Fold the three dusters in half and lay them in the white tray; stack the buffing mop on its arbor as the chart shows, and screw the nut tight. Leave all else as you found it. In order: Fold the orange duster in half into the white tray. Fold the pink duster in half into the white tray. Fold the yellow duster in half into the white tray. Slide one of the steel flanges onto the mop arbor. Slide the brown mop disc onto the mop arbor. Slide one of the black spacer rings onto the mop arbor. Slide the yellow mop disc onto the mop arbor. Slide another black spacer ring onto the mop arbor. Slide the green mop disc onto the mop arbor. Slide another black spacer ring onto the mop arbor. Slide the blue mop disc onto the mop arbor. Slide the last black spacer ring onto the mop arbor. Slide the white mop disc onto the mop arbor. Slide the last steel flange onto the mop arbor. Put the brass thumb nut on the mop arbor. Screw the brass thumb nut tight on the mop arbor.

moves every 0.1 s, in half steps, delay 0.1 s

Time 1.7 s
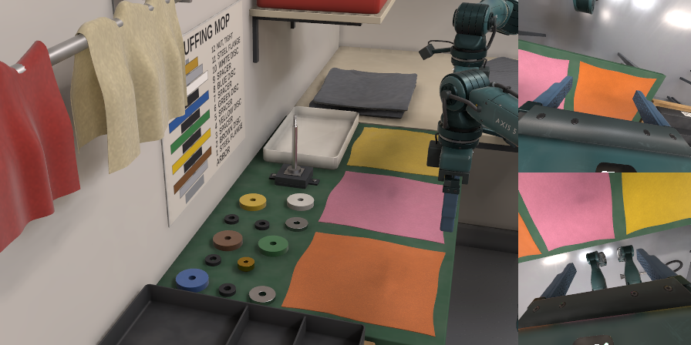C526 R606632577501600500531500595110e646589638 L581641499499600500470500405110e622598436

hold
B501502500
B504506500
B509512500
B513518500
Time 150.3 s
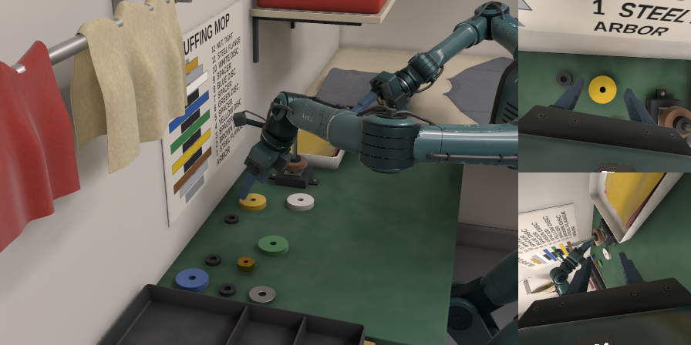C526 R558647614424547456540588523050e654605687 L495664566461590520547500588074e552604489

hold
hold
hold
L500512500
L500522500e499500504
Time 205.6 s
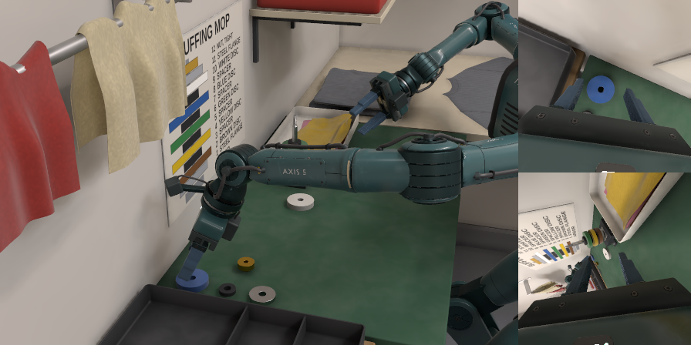C526 R558647614424547456540588523050e654606687 L469664495457590506512499599073e561603463

hold
hold
hold
hold
L500510498
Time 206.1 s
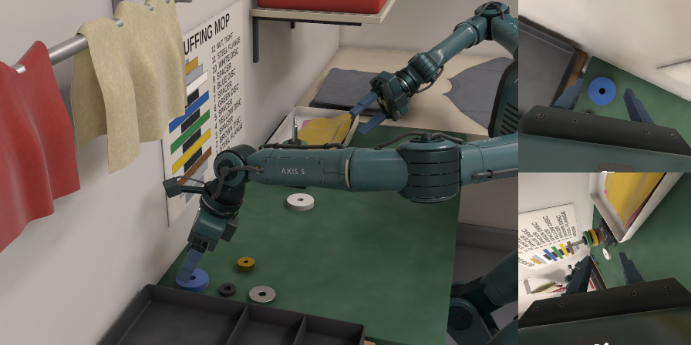C526 R558647614424547456540588523050e654606687 L469664495457590504510500600073e561603463

L502522498500500500497
L502526498
L500520500
L500518500
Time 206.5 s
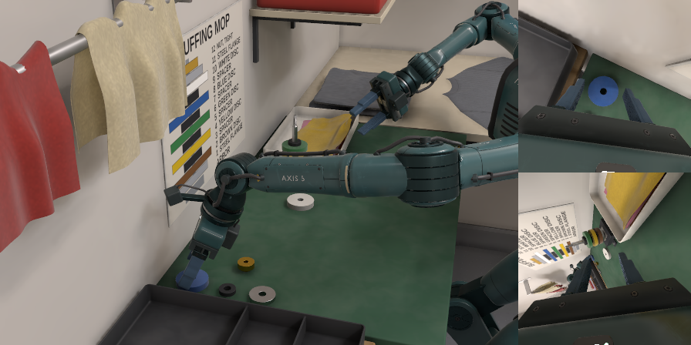C526 R558647614424547456540588523050e654606687 L469668494457590504510500600070e561605463

L500516500500500500497
L500512500500500500496
L500510500
hold
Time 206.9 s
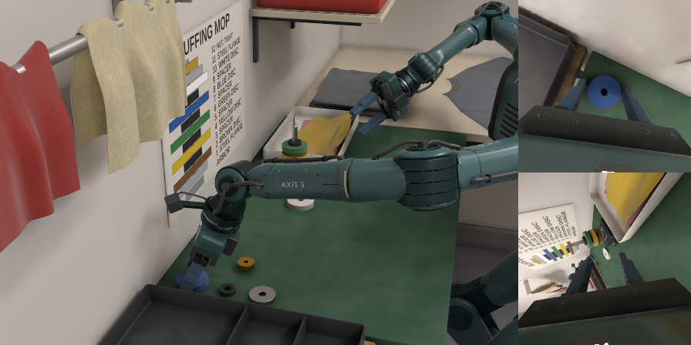C526 R558647614424547456540588523050e654606687 L469671494457590504510500600066e561606463

hold
L500500500500500500497
L500500500500500500496
hold
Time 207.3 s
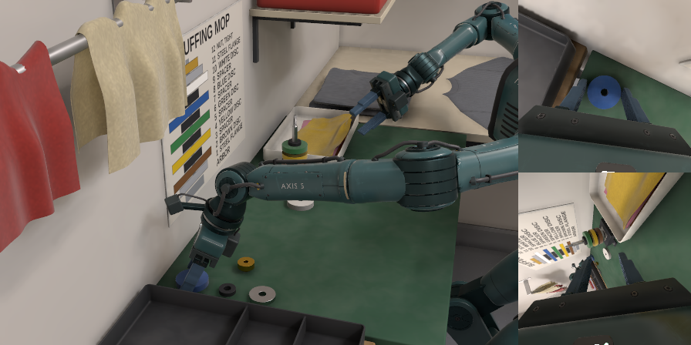C526 R558647614424547456540588523050e654606687 L469672494457590504510500600062e561607464

L500500500500500500497
hold
L500500500500500500497
hold
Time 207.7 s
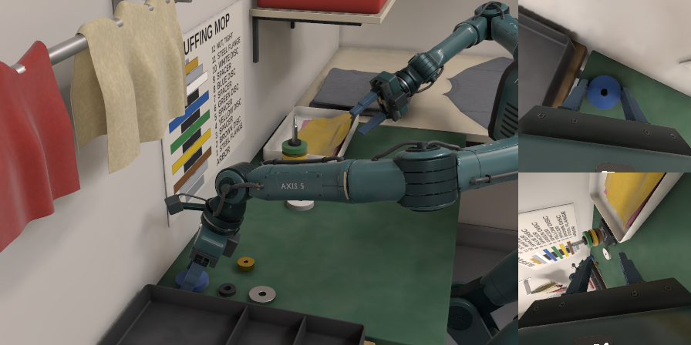C526 R558647614424547456540588523050e654606687 L469672494457590504510500600057e561607464

hold
L500500500500500500497
hold
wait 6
L500484500
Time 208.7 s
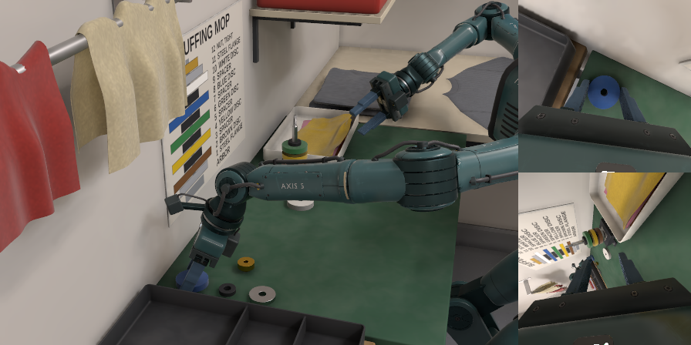C526 R558647614424547456540588523050e654606687 L469672494457590504510500600055e561607464

L500470500
L500464500
L500466502
L501468506500504500500
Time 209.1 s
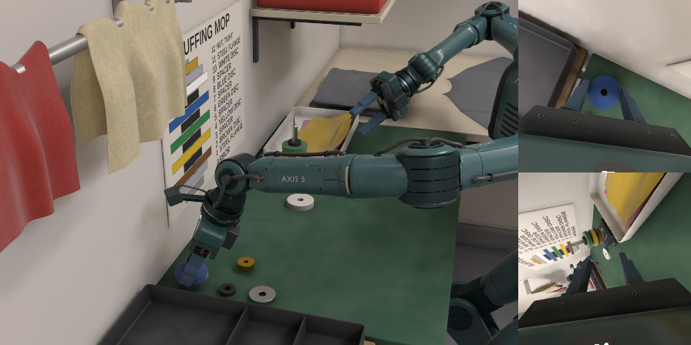C526 R558647614424547456540588523050e654606687 L469667494457590504510500600055e561605463

L506470511500508500500e505480497
L511472518500510500500
L516472527500510500500
L521472536500510500500
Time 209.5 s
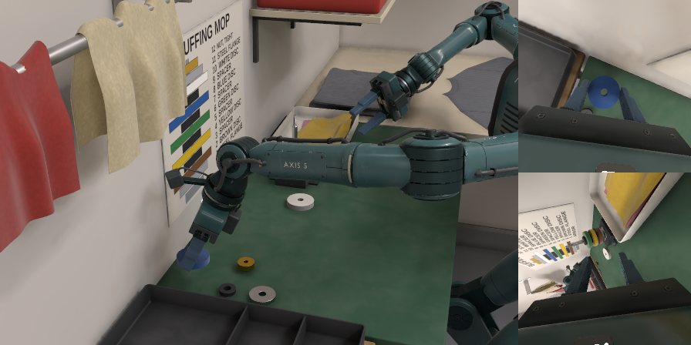C526 R558647614424547456540588523050e654605687 L470660496457590506515500599055e562601462

L524472542500510500500
L529472549500510500500
L532474554502510500500
L535474560502510500500
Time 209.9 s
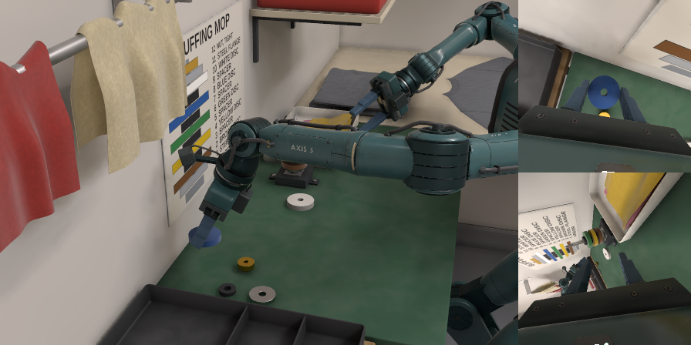C526 R558648614424547456540588523050e654605687 L475654506457590509522501598055e563599461

L539476565500510498500e498480510
L540474571500510498500e498476514
L542474571500510500500e496480516
L543476573500510500500e495482517
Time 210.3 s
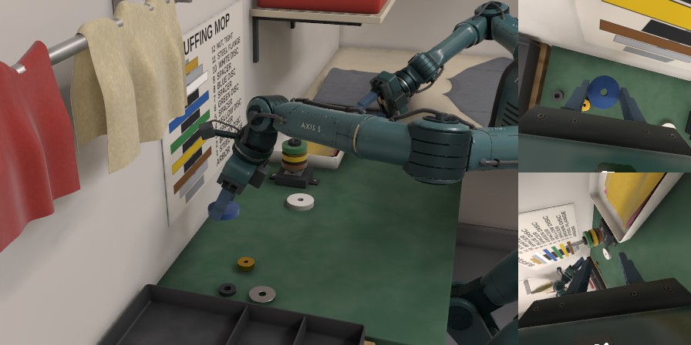C526 R558647614424547456540588523050e654605687 L483648520458590513529500596055e563595463

L543476575500510500500e492480525
L543476577500510498500
L545478578500510498500
L543478577500510500500
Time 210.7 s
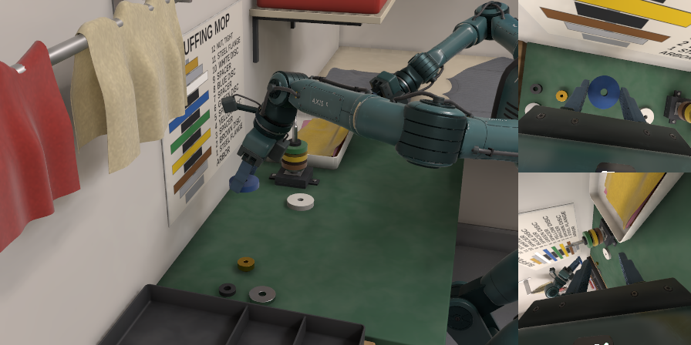C526 R558647614424547456540588523050e654605687 L493643536459590516536500593055e561591468

L541476577500510500500
L539478575500512500500e492478541
L537478573500512500500e493476543
L536478568500510500500e493480543
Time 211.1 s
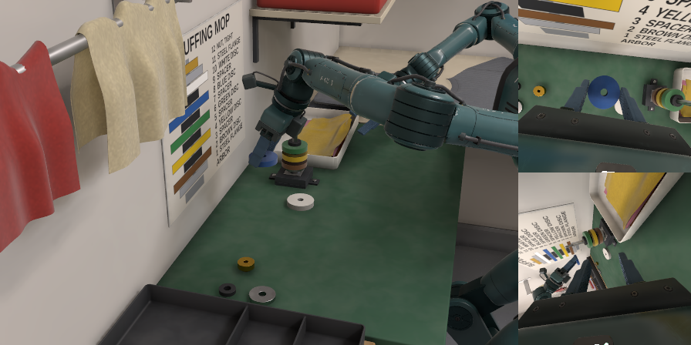C526 R558647614424547456540588523050e654605687 L502638553460590519544500590055e559587476

L532478566500510500500e493484543
L531478563500510500500e495484544
L528478565500512500500
L529478563502512500500
